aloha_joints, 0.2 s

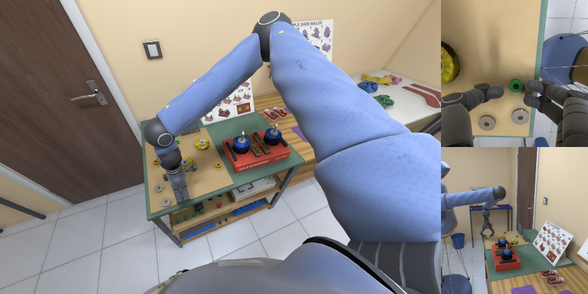R joints 102 8 -115 125 -64 -4 16, 497 84 794, 0 1 -100, -99 -13 -1, 35, tips 0 -30 159, 15 28 160, -15 28 160. Torso joints 636. Head -12 47. Camera 134 -19 1451, 67 -14 -73, -21 -98 0
[1.781, 0.132, -2.011, 2.174, -1.115, -0.062, 0.285, 0.23, 0.000, -0.030, 0.159, 0.015, 0.028, 0.160, -0.015, 0.028, 0.160, 0.636, -0.209, 0.819]

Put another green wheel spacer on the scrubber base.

[1.775, 0.129, -2.014, 2.172, -1.114, -0.068, 0.285, 0.23, 0.000, -0.029, 0.159, 0.015, 0.028, 0.160, -0.015, 0.028, 0.160, 0.636, -0.209, 0.819]
